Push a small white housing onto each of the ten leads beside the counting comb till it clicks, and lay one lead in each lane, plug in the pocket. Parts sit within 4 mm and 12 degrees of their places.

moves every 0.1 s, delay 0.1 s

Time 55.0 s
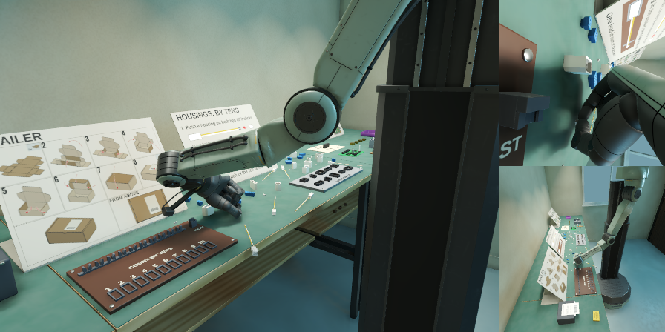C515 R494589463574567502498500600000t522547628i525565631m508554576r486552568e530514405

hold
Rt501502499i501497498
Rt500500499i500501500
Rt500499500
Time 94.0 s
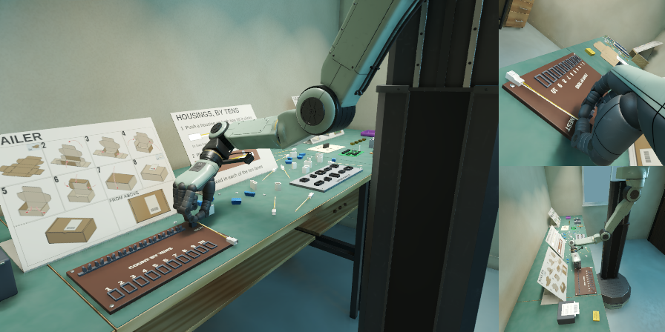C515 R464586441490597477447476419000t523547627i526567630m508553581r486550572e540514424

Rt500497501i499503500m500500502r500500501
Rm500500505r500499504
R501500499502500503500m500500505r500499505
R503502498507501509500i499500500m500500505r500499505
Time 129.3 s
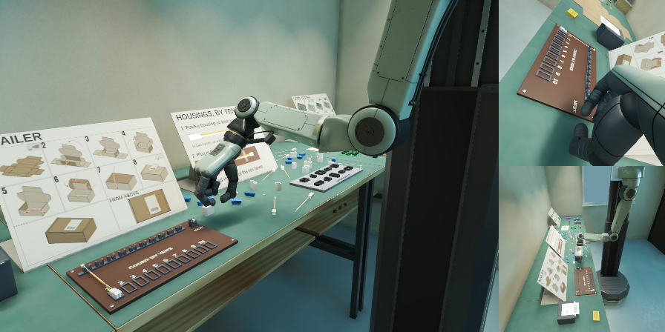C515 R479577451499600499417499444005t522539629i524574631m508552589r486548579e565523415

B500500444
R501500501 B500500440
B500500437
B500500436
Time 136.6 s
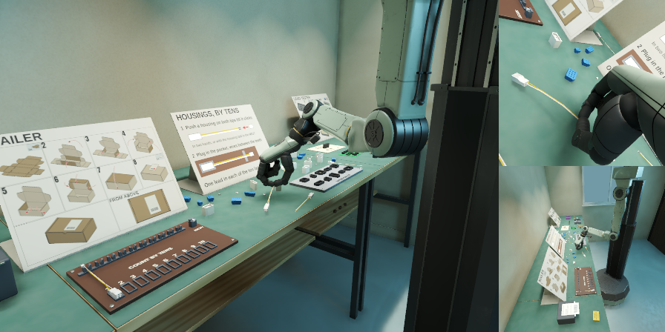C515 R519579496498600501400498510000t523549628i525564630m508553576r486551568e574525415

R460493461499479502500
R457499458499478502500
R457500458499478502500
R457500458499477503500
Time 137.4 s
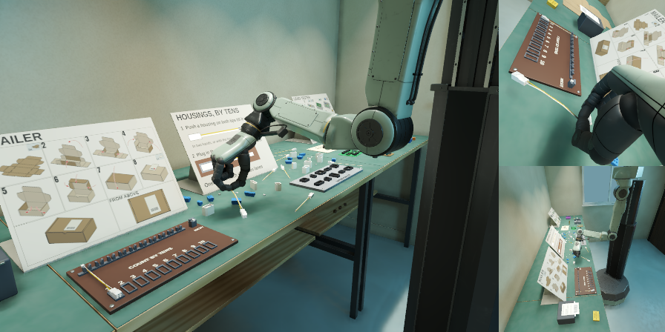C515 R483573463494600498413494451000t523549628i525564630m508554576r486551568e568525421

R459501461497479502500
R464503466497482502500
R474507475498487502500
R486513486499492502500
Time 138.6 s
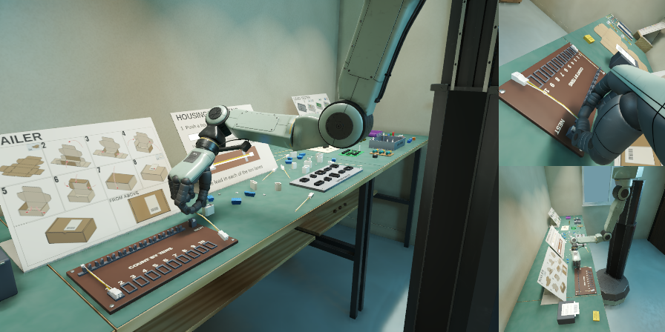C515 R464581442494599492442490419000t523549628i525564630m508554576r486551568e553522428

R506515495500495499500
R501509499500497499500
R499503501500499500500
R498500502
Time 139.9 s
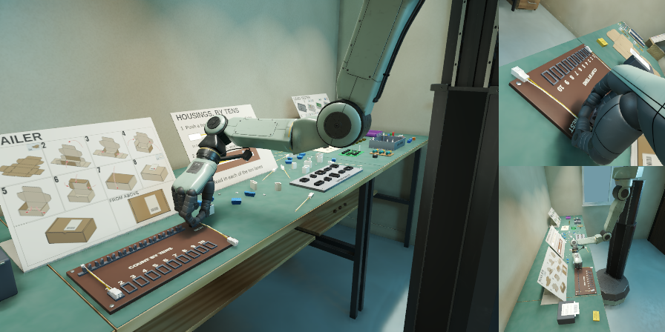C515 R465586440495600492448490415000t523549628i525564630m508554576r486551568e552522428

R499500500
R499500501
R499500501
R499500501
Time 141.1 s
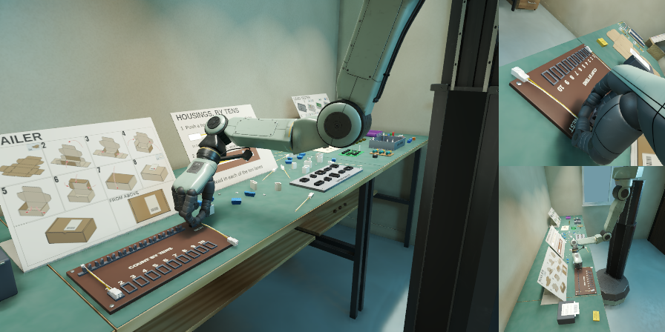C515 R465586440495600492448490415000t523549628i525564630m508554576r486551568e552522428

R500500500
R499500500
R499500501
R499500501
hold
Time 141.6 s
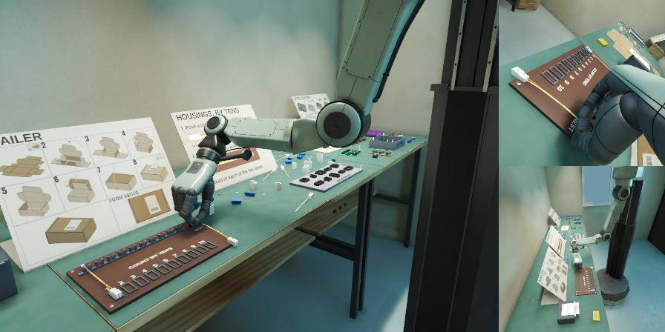C515 R465586440495600492448490415000t523549628i525564630m508554576r486551568e552522428

hold
hold
R500499500
R501499499
R501500499
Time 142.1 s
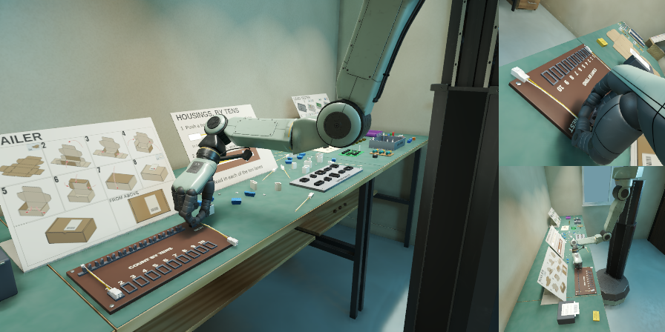C515 R465586440495600492448490415000t523549628i525564630m508554576r486551568e552522428

hold
R500500500
R499500501
hold
R499500501
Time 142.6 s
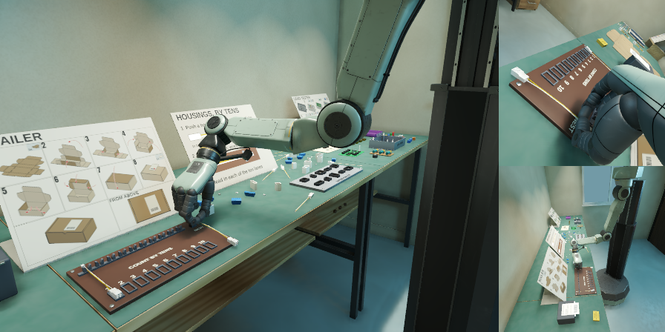C515 R465586440495600492448490415000t523549628i525564630m508554576r486551568e552522428

hold
hold
hold
R498500501
R497500502
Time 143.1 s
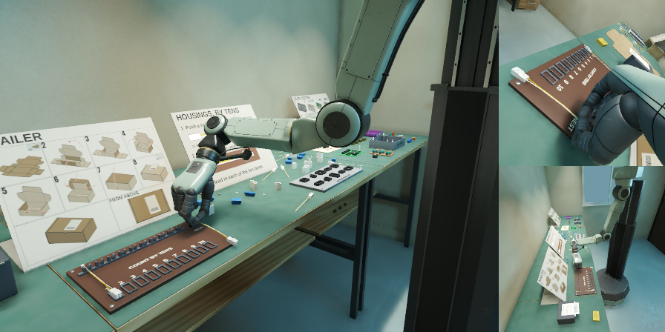C515 R465586440495600492448490415000t523549628i525564630m508554576r486551568e551521429

R496500503
R497500503
R497500503500500500500
hold
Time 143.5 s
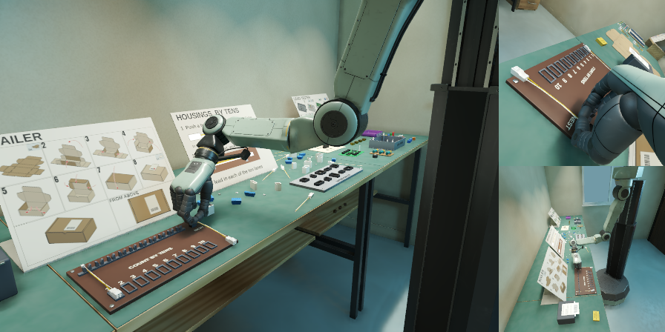C515 R464586441495600491448490415000t524549628i525564630m508554576r486551568e550521429

hold
hold
hold
Rt499509495
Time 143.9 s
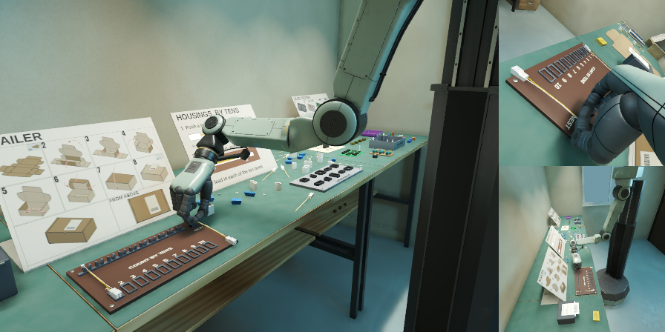C515 R464586441495600491449490415000t524549628i525564630m508554576r486551568e550521430

hold
hold
R497500502
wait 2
R497500503
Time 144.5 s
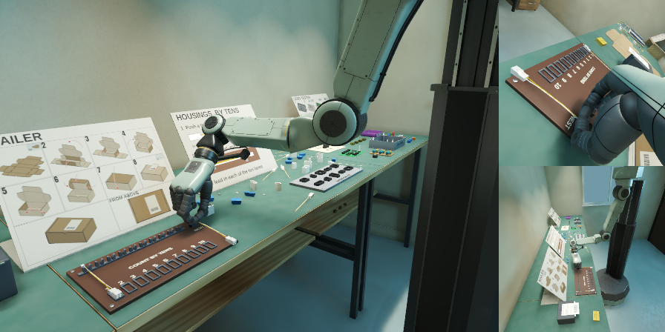C515 R464586441495600491449490415000t524550628i525564630m508554576r486551568e550521430

R498500502
R500500500
R502500498
R503499498
R503494498
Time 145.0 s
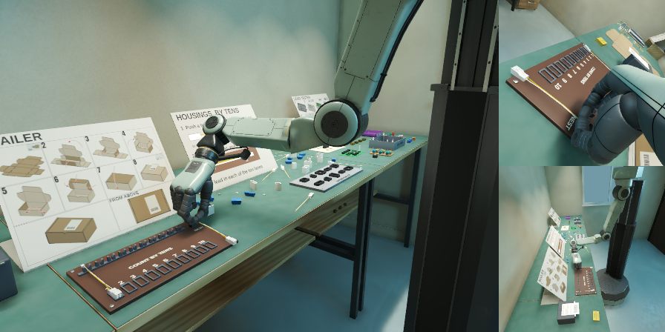C515 R464586441495600492448490415000t524550628i525564630m508554576r486551568e550521429

R501486499
R497480496
R489477490
R480481481
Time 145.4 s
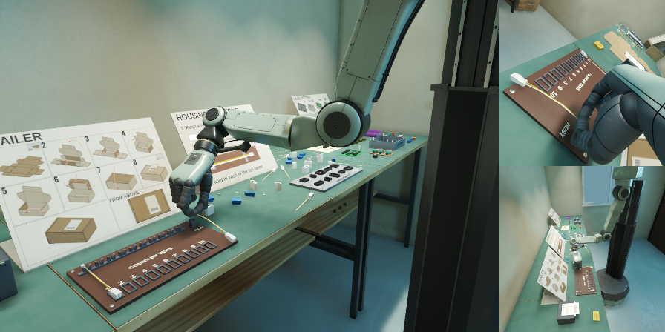C515 R464579439495600492448490415000t524550628i525564630m508554576r486551568e551521428

R471491473
R466499468
R464501466
R464501466
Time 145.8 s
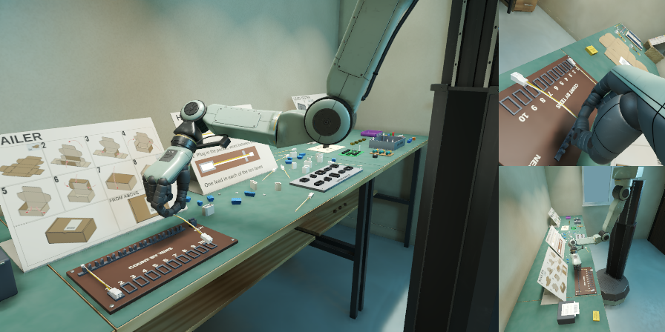C515 R450576428496600492448491415000t524550628i525564630m508554576r486551568e544520428

R465501467
R465501467
R464501466
R465501468
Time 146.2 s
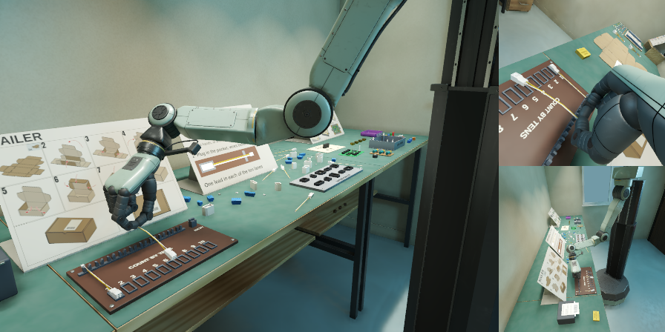C515 R434576413496600492449491415000t524550628i525564630m508554576r486551568e532515426

R468502471t498509495i502490494
R475504476
R485508485
R493509494
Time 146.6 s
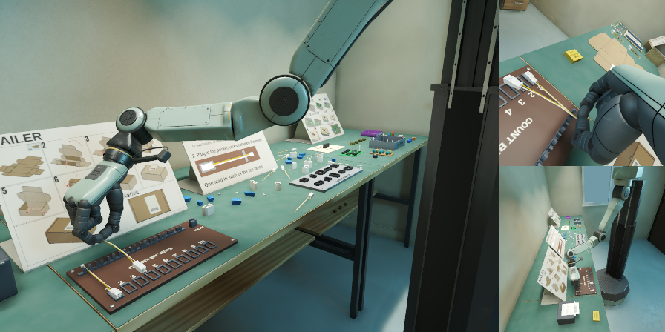C515 R421578402496600492449491415000t522550628i527563630m508554576r486551568e519508423

hold
R500501500t500505498i499494497m500500501r500500501
Rt500502499i499497498m500499503r500499502
Ri499497498m500499505r500499504
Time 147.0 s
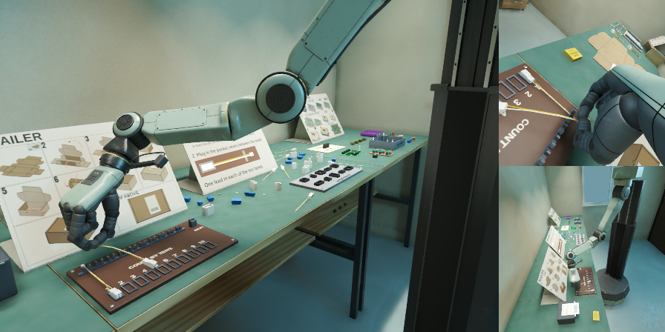C515 R420579401495600491448490415000t521550628i527563630m508554576r486551568e517507422

R500500500500503500500m500499505r500498504
R500500501499509498500m500500504r500499504
R501500501499513497500t502503499
R500500501499514497500i501497499m500500502
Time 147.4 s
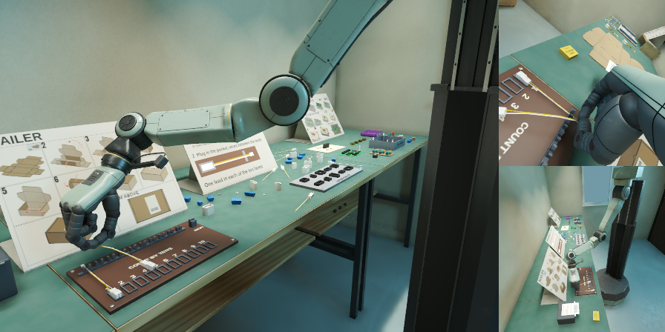C515 R420579401497600491441491420000t520549628i525563630m508553582r486549573e518508422

R500500500499514497500
R500500500499514497500
R501500500499514497500
R501500501499514498500
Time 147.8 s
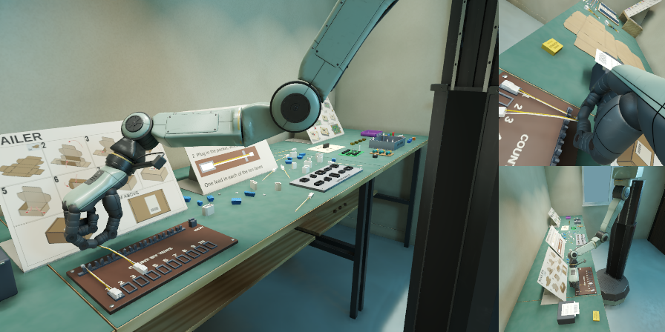C515 R420579401499599489424493435000t521549629i526563631m508553584r486550574e524511421

R500499501499511498500
R500500500499505499500
hold
hold
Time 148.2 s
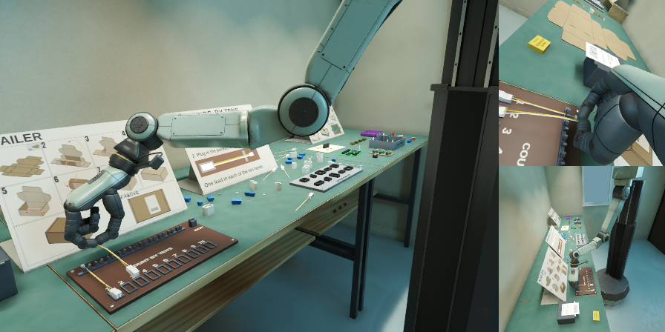C515 R420579401500599488416493445000t521549629i526563631m508553584r486550574e527513419

hold
R499503498500501500500
R498507497499503500500
R499509498
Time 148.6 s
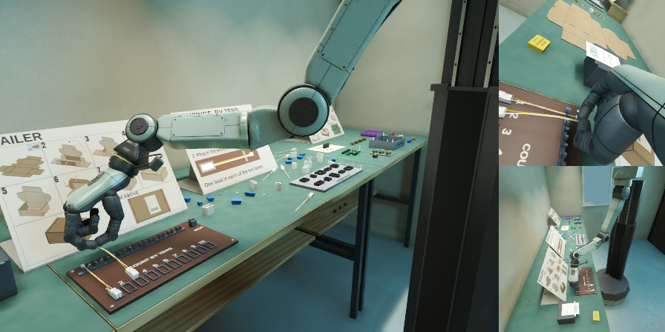C515 R420580401500599488416493446000t521549629i526563631m508553584r486550574e527513419

R500509499500501501500t503504498r500500501
R500508499501502502500
R501507499501503501500
R501504499501503501500
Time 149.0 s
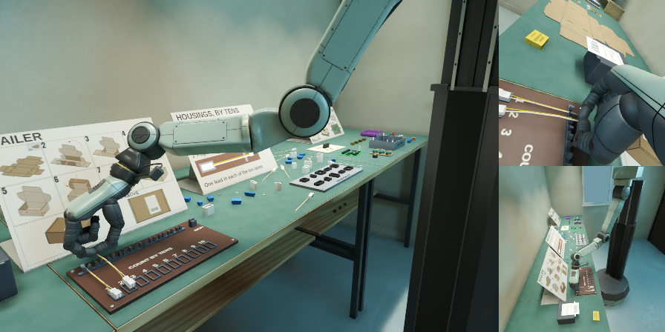C515 R419584400498599488414492449000t521549629i526563631m508553584r486550575e528514419

R501503499
R502502499500499500500
R503502498
R501501499500499500500
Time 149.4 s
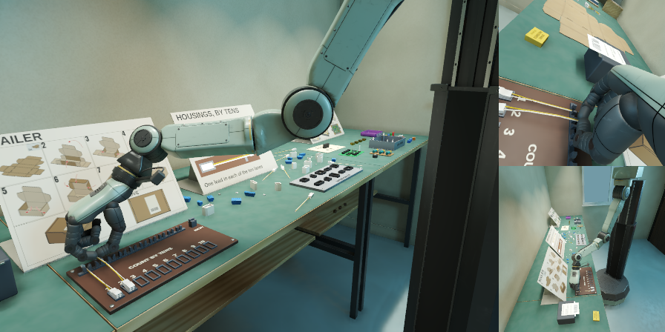C515 R420585400498599488414492450000t521549629i526563631m508553584r486550575e529514418

R500500499
hold
hold
hold
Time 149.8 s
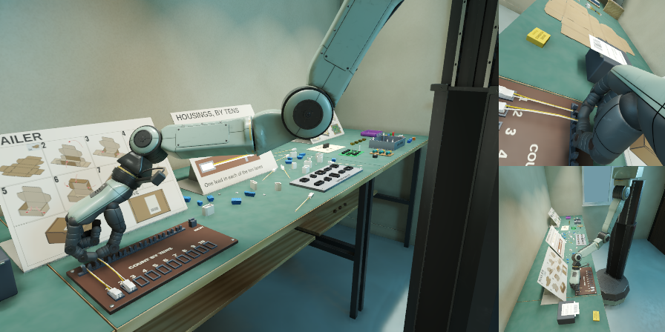C515 R420586399498599488414492449000t521549629i526563631m508553584r486550575e529514418

Rt502503498i500498499
Rt501501500i500499500
Rt500499500i500501500
hold
Rt500498500i500502500
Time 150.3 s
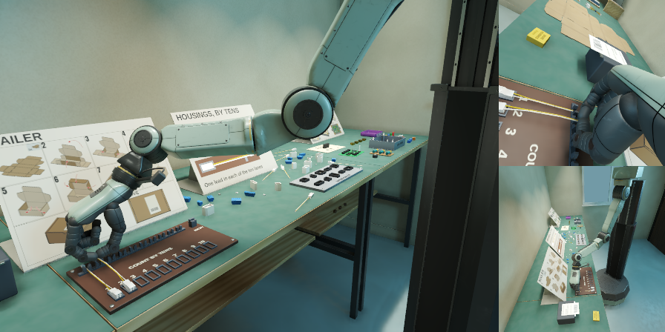C515 R420586399498599488414492449000t521549629i526563631m508553584r486550575e529514418

hold
Rt500497500i500504500
Rt501494500i499507500m500500503r500499502
Rm500500504r500499504
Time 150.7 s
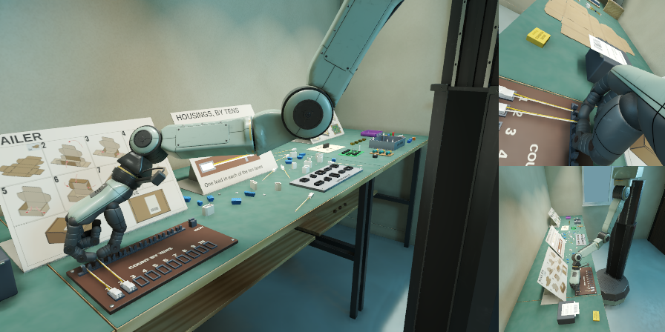C515 R420586399498599488414492449000t521547629i526566631m508553584r486550575e529514418

Ri499503500m500500504
Rm500500503r500500503
Ri499500500
hold
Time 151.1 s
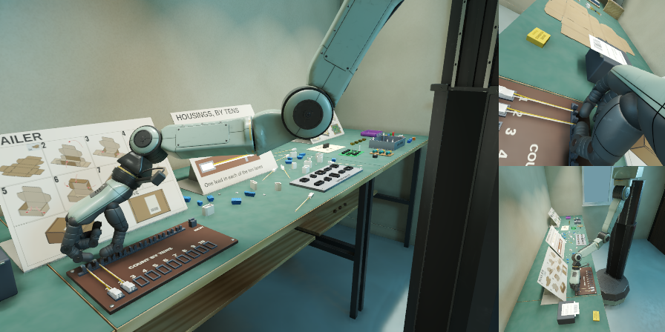C515 R420586399498599488414492449001t522541629i524571631m508552589r486549580e529514418

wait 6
R500497500
R501493501
R503487503500501500500
R507483508500503500500
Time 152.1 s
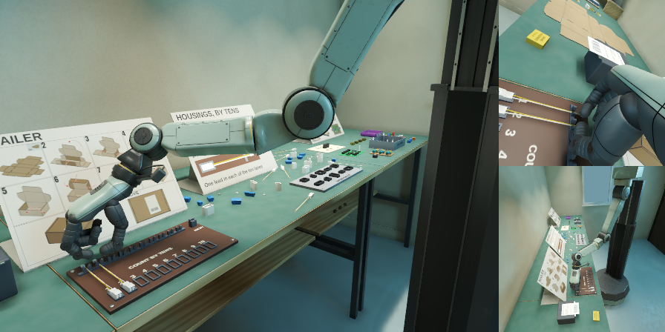C515 R420584400498599488414492450001t522541629i524571631m508552589r486549580e529515418

R518488520501509500500
R529496533501515499500
R536500541501518499500
R538500543501519499500
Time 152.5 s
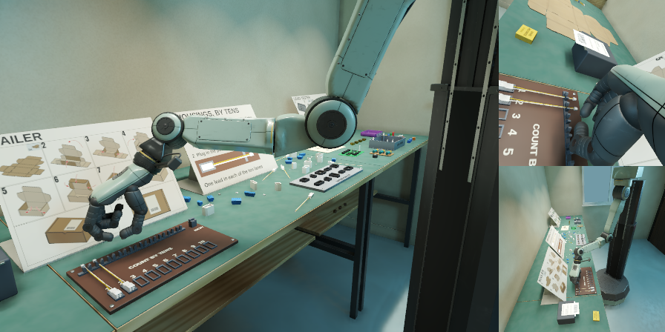C515 R430579410496599490407493465001t522542629i524571631m508552589r486549580e541519419

R539501544502520499500
R539501545502520499500
R539501545502520499500
R539501545502520498500
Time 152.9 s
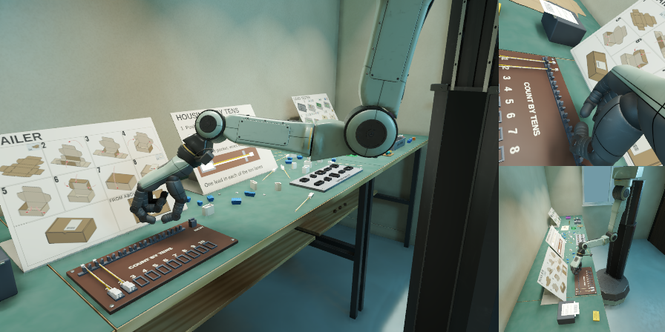C515 R448579429494600493400494494001t522541629i524571631m508552589r486549580e562524418

R539501545502520498500
R539501546502520498500
R539501546502520498500
R539501545502520498500
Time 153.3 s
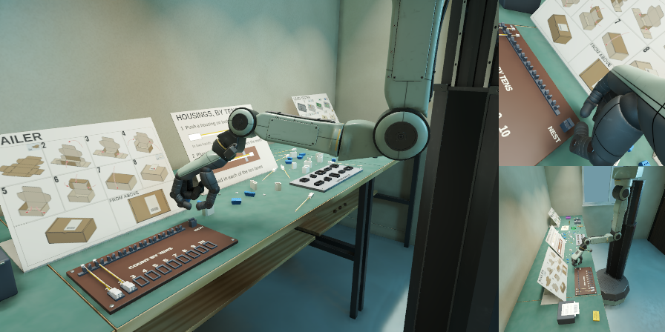C515 R466579449494600496403496524001t522541629i524571631m508552589r486549580e576525413

R539501545501520498500
R539501545501520498500
R539501545502521497500
R539501545502521497500
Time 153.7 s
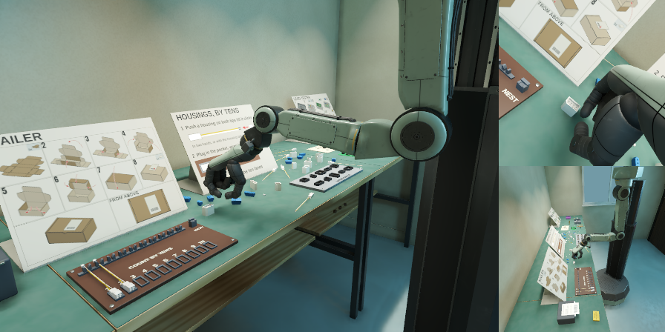C515 R483579468495600498415497552001t522541629i524571631m508552589r486549580e584524408

R539501546501520498500
R539501546501520498500
R539501546501520497500
R538501545501520497500
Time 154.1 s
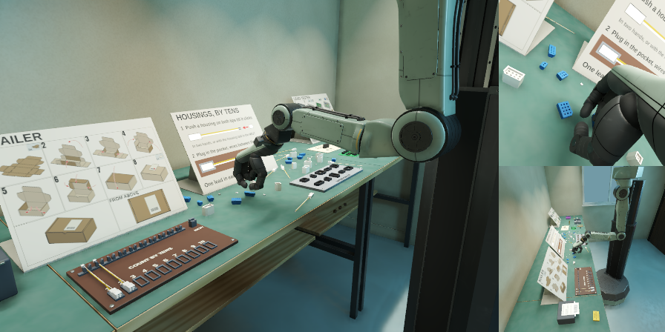C515 R501579487497600499435499576001t522541629i524571631m508552589r486549580e584524404

R534502540501518497500
R528505532501515497500
R518511521501510498500
R508515510
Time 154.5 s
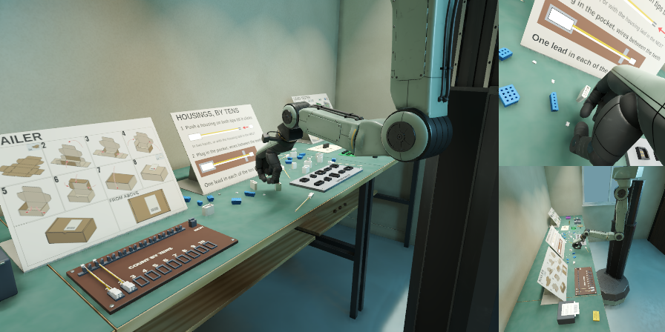C515 R516581503499600499455500589001t522542629i524571631m508552589r486549580e580525405

R503510503501501499500
R501503501
hold
hold
R493508498
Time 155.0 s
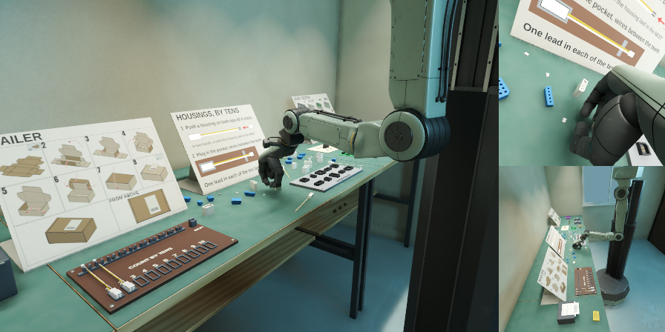C515 R517584504500600500457500590001t522541629i524571631m508552589r486549580e579525406

R487515495
R489516496
R495514498500501500500
R498508500
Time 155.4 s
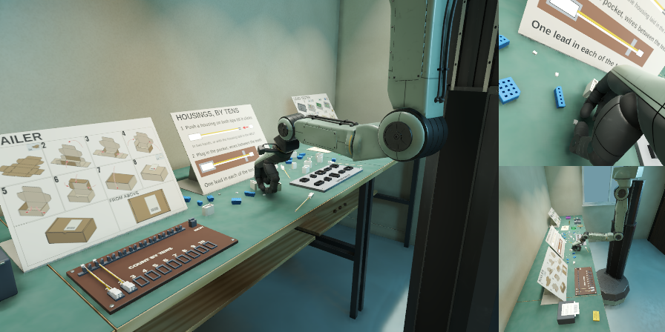C515 R513589503500600500457500590001t522541629i524571631m508552589r486549580e579525407

hold
R500500500
hold
Rt500502500i500498500
Rt500505500i501495500
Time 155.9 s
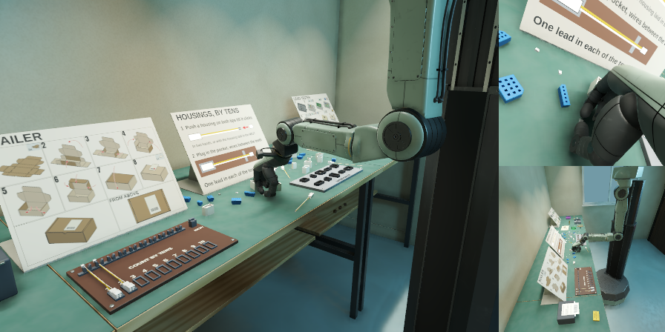C515 R512591503500600500458500591001t522542629i524571631m508552589r486549580e579525408

Ri501495500
Rt500504500i501495500
Rt500503500i500495500
Rt500500499i500499499
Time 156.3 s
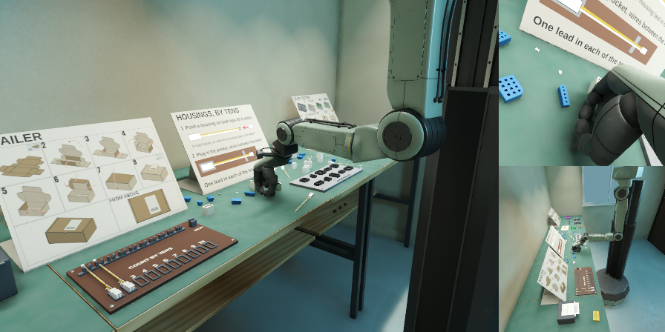C515 R512591503500600500458500591000t522546629i525566632m508552589r486549580e579525408

Rt501502498i501497497m500500499r500500498
Rt501505497i501495496m500500496r500500496
Rt501505497
Rt501506497i501494497m500500496r500500497
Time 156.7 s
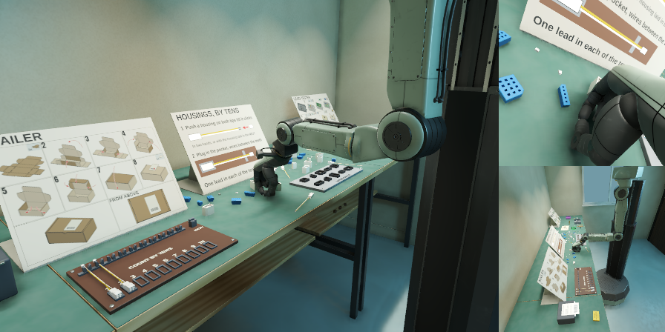C515 R513591503500600500458500591000t522546629i525566631m508552587r486549577e579525408

R500498500m500500496r500500497
R500487500m500500496r500500497
R500475499500498500500m500500496r500501497
R502474496500490500500m500500496r500501497
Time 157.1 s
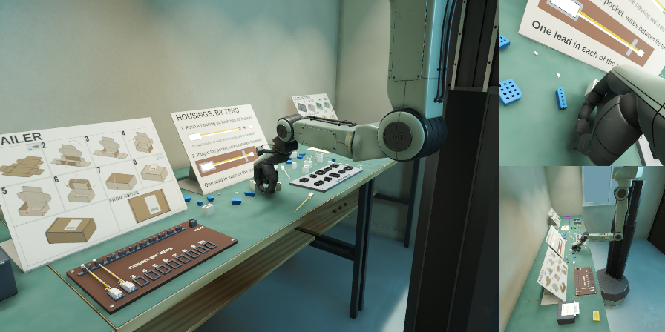C515 R512587503500600500457500590000t523546629i525566631m508553582r486549573e579525408

R504479493500481500500
R504487491500476500500t500506497m500501497r500501497
R504495491500474500500
R504499491499474500500
